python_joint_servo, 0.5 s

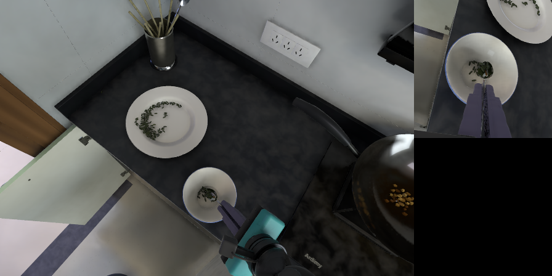R joints 16 86 121 34 -79 64, 739 -40 101, 27 50 -82, 95 0 32, 5. Torso joints 649. Camera 642 -8 676, 36 19 -91, 59 -81 7
arm.servo_j([0.276, 1.496, 0.121, 0.601, -1.382, 1.125])
arm.gripper.move(0.005)
torso.move(0.649)

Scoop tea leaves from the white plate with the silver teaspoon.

arm.servo_j([0.203, 1.507, 0.079, 0.441, -1.197, 0.956])
arm.gripper.move(0.000)
